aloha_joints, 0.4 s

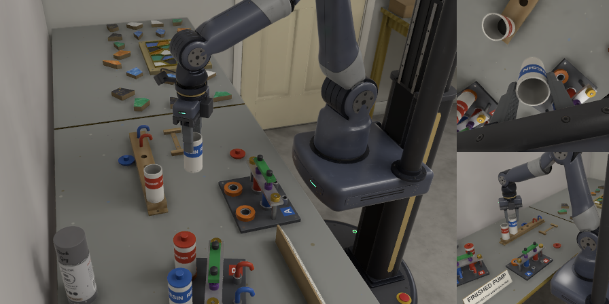R joints -8 26 85 0 69 42, 493 63 186, 0 -1 -100, -56 -83 1, 42. Torso joints 420. Base. Camera 702 975 808, -25 -78 -57, -96 30 2
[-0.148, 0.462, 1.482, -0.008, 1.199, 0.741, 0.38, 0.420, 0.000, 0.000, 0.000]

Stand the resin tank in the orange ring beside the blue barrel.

[-0.334, 0.393, 1.719, -0.003, 1.033, 0.926, 0.29, 0.420, 0.000, 0.000, 0.000]
